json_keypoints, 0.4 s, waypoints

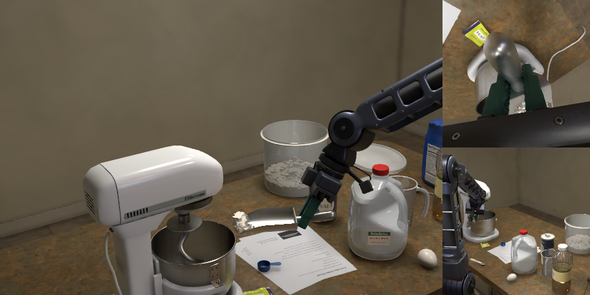R 488 319 247, 11 49 -87, -84 52 19, 17. Camera -424 1023 891, 81 -45 -38, -50 -86 -4
{"arm": {"points": [475.3, 260.1, 350.6, 503.9, 309.3, 243.3, 473.1, 328.2, 250.1]}}

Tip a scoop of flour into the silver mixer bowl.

{"arm": {"points": [518.7, 326.7, 327.3, 534.5, 374.1, 217.7, 518.0, 384.6, 221.7]}}
